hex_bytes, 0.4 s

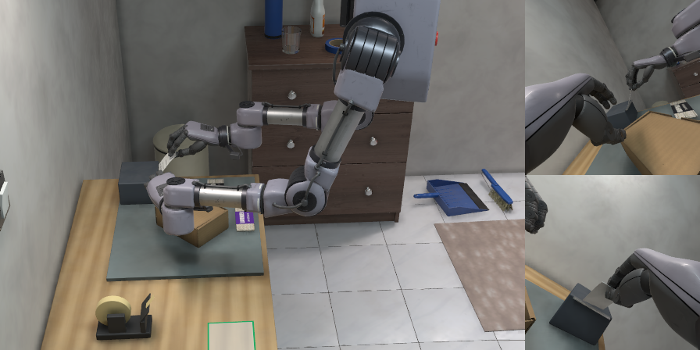R -252 1113 1859, -77 64 -5, -64 -77 -5, 0, tips 15 42 124, 21 52 126, 5 54 125, -11 48 121, -28 49 109. L -241 1119 1658, -10 73 68, 36 66 -66, 50, tips 15 -15 125, 23 -79 125, 5 -80 125, -14 -80 121, -35 -80 110. Base. Camera 1261, 0 54 84, 100 0 0

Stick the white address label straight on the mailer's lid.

9A480D6917E7A3A64DFEB8008008008008008008008008008008008008008008008247E080A7FB7F880A7A9800800800800800800800800800800800800800800800800800800
